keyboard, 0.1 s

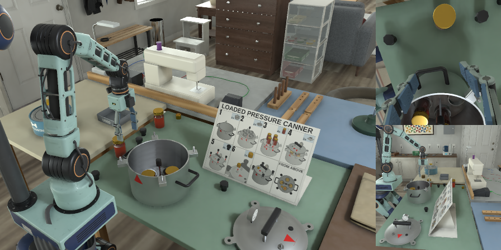R -279 740 1154, 1 100 0, 50 0 87, 84. Base. Camera 1692, -2 53 85, 100 4 0

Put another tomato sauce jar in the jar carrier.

> a13 f7 w17 q1
